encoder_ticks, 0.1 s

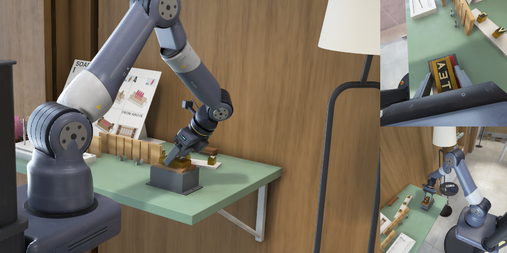R joints 19 48 87 41 64 -131, 510 -19 85, 4 61 -79, 100 -5 0, 56. Torso joints 547. Base. Camera -878 -872 580, 84 49 -24, 51 -86 4
2268,2592,3036,2512,2777,557,56,547,0,0,2048

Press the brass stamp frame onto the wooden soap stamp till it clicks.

2269,2593,3035,2512,2778,557,56,547,0,0,2048
